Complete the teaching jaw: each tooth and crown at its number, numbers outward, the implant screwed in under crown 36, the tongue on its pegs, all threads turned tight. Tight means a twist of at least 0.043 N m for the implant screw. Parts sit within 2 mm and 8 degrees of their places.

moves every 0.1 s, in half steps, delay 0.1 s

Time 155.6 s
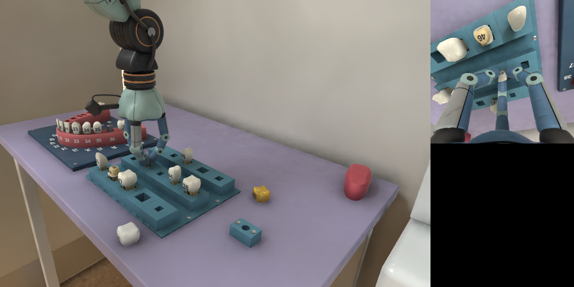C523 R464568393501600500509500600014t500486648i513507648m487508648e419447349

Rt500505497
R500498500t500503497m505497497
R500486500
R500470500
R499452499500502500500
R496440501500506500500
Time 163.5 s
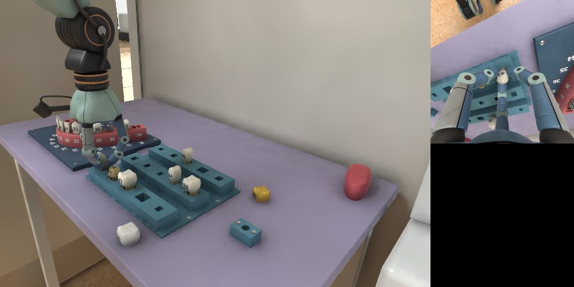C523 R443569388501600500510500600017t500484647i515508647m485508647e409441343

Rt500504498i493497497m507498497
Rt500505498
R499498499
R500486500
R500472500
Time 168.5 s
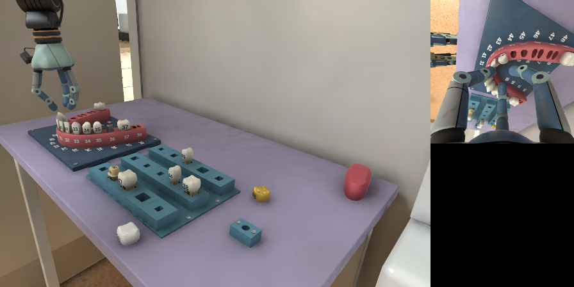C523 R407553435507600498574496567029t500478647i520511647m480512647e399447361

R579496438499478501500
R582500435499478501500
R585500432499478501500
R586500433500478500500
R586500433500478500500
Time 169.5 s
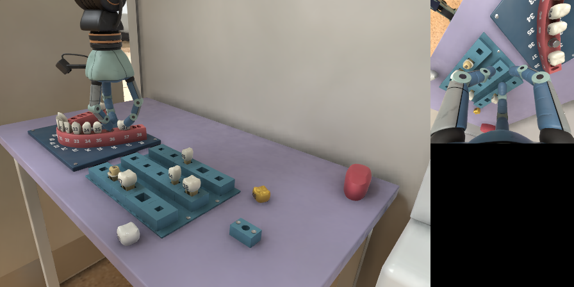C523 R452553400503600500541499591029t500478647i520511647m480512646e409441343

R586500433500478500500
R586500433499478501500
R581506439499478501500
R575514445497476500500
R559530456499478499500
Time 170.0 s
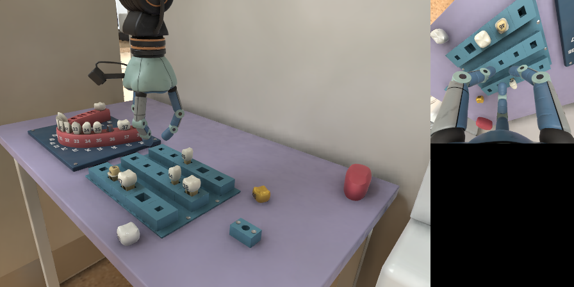C523 R475553382501600501521499598029t500478647i520511647m480512646e417443341

R540546470500482500500
R521554484500490500500
R506550497499496499500
R499540501
R499528501
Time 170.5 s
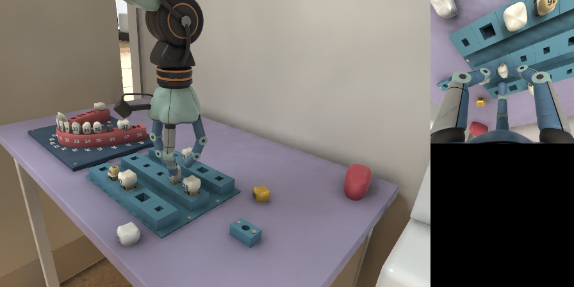C523 R482566377500600500509500600029t500478647i520511647m480512646e425448344

R500514500
hold
hold
Rt500505500i495497500m504497500
hold
Rt500505500
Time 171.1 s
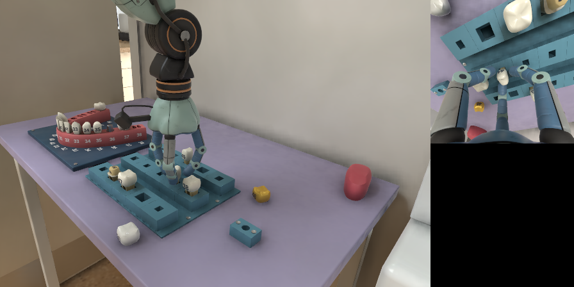C523 R482568377501600500509500600025t500480647i518510647m482511647e426448344

Rt500505500i495497500m504497500
Rt500501500i499500500m504498500
Rt500502499i496498498m503499499
Rt500505497i492496495m507496496
Rt500507496i490494494m508495495
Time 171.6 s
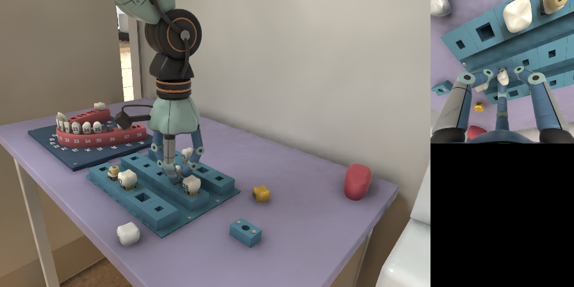C523 R482568377501600500509500600019t500483647i515509647m485509647e426448344

Rt500507497i491495496
hold
hold
hold
R500498500
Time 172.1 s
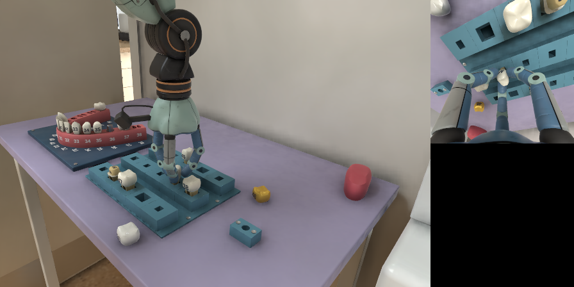C523 R482568377501600500509500600018t500483646i515508647m485508646e426448344

R500486500
R500470500
R500454500500504500500
R496442501500510500500
R483436512500516500500
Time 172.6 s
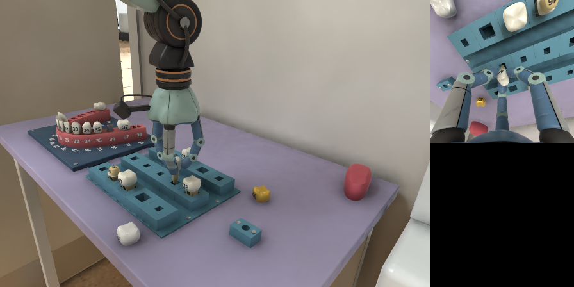C523 R482561377501600500512500599018t500483646i515508647m485508646e422445341

R467438526500520500500
R450456543499522501500
R435478556500522503500
R425492564501522501500
R419498567500522500500
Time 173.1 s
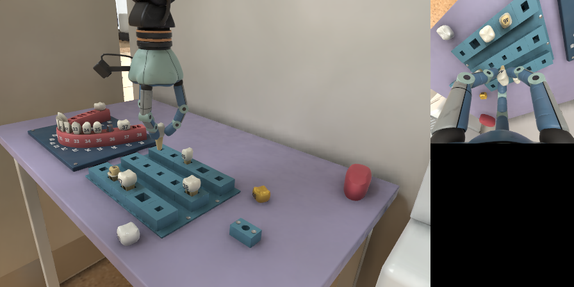C523 R469549387501600500531500595018t500483646i515508647m485508646e412441340

R419500567500522500500
R422502567501522501500
R421502568501524501500
R421502568501524501500
R421502568501522501500
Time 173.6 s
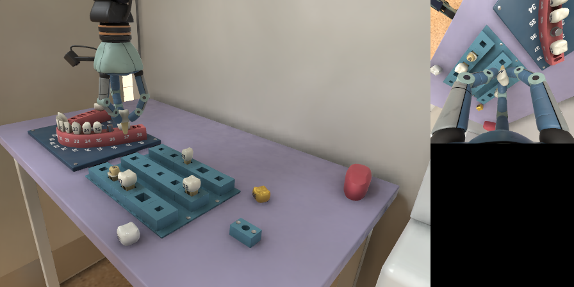C523 R448549405502600500551499586018t500483646i515508647m485508646e407441345

R418502568503522503500
R418500568501522501500
R421500568500522503500
R419502569501524501500
R421502568501524501500
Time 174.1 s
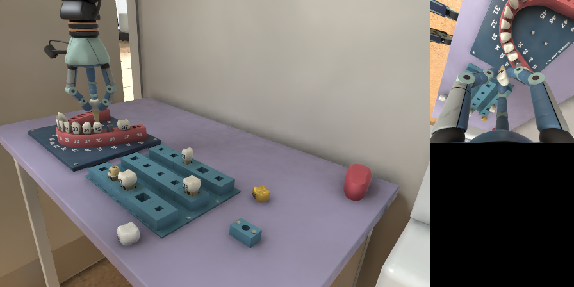C523 R426549424501600500568499574018t500483646i515508647m485508646e403444354

R422500567501522501500
R425500564501522501500
R433502555501522501500
R447502546501522501500
R460500536501524501500
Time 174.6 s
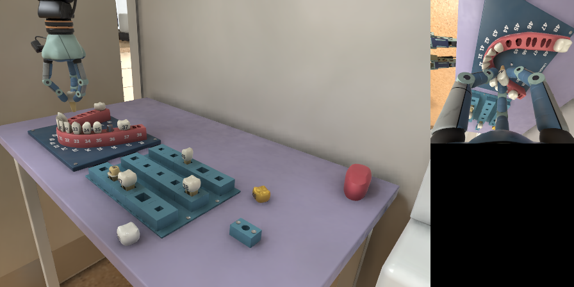C523 R406549440501600500582499557018t500483646i515508647m485508646e398449364

R469500526501522501500
R483500514501512501500
hold
R500500500
hold
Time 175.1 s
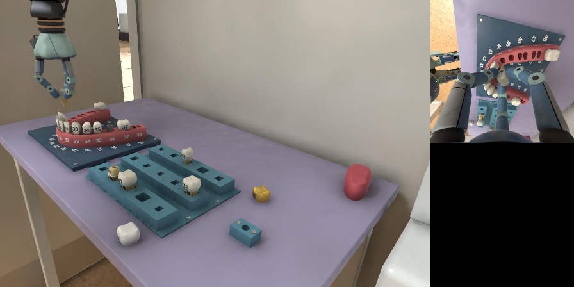C523 R401549445501600500588499547018t500483646i515508647m485508646e397450367

R500502500i492494496
R500512500501504499500
R500524500501506499500
R500532500501508499500
R500536500500508497500
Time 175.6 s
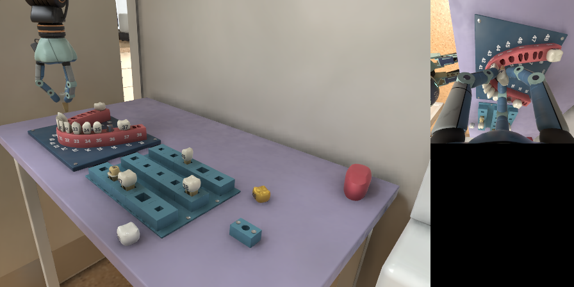C523 R400554445501600501590498543018t500483646i515508647m486508646e397451368

R500538500
R500536500
R500534500
R500530500
R501522501
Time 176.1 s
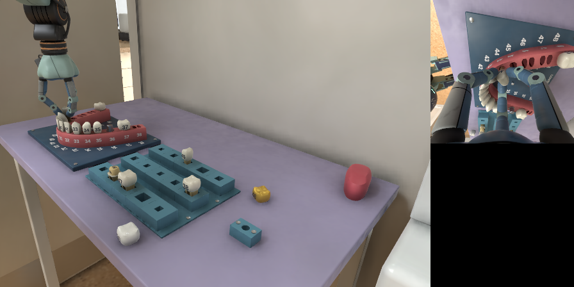C523 R400563445502600501591498541018t500483646i515508647m486508646e397454372

R501516501
R500510500i491495496m506495497
hold
R500500500
hold
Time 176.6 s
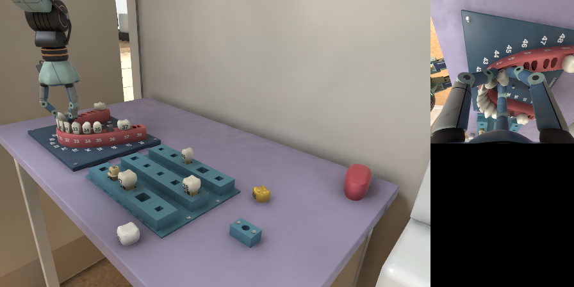C523 R401565446502600501591498541017t500483646i515508647m485508646e397455373

Rt500505498i494497497m505497498
R500500503t500502499i498499499m502499499
R500498506t500499500i501500500m499501500
R501490504t500497500i503501500m497502500
R500480503t500495500i505502500m496502500
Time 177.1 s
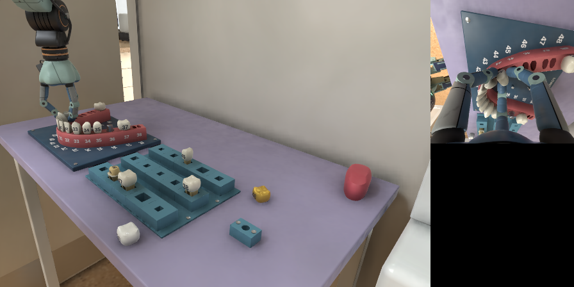C523 R401564446502600501591498541021t500481647i516508647m483509647e397455373

R501464501
R504454499500498500500i503502500m498501500
R521454487499490501500m499501500
R542462477499480501500i501501500
R562476465500474500500i500501500
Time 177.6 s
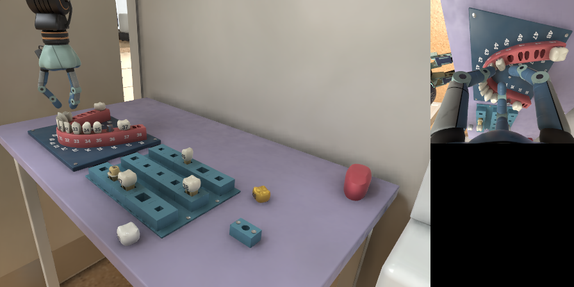C523 R405554444502600501587498548029t500477647i520511647m480511646e399451367

R576490456500472500500
R584496453500472500500
R590500450499472499500
R592502447497472500500
R594500449499472499500
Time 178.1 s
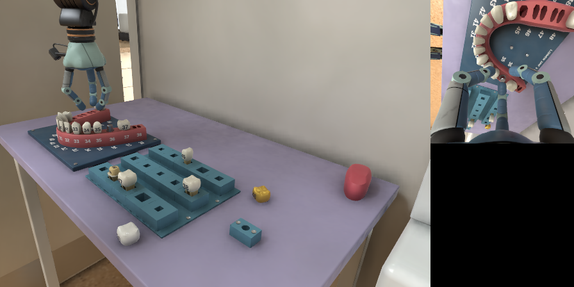C523 R428552431501600501572499570029t500477647i520511647m480511646e406447359

R590500450499472499500
R590500450499472499500
R591500449499472499500
R591498449499472499500
R590498450499472499500
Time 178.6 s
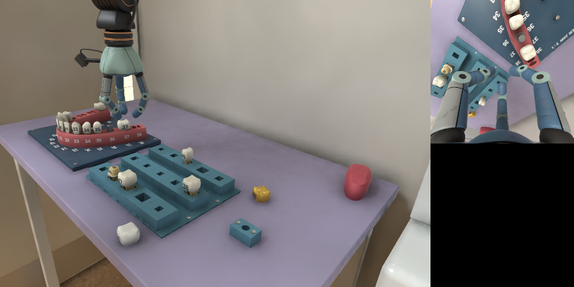C523 R453552417501600501551499586029t500477647i520511647m480511646e413446353

R591500452499472499500
R592500450500472500500
R591502449500472500500
R584508453499472499500
R574516460499472499500
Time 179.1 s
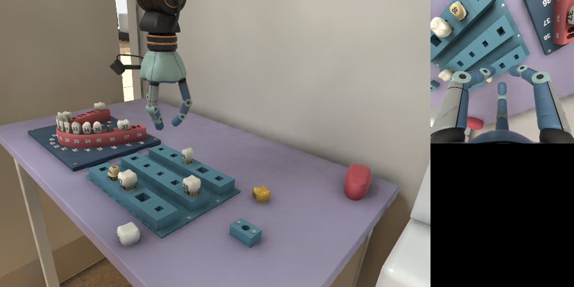C523 R478553403500600501526499597029t500477647i520511647m480511646e422449351

R555534469499474499500
R538548478499476499500
R521552490500486497500
R507548496
R500538500
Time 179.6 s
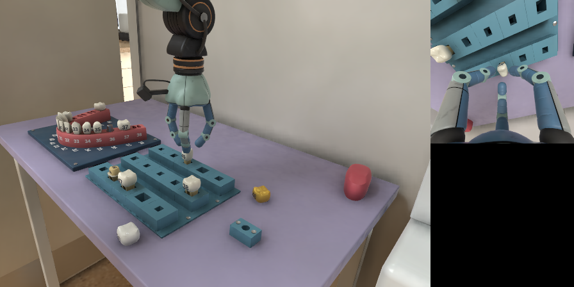C523 R487564398501600500510500600029t500477647i520511647m480511646e430455353

R499526501500500500500
R499512501
hold
hold
R500500500
Rt500505500i495497500m504498500
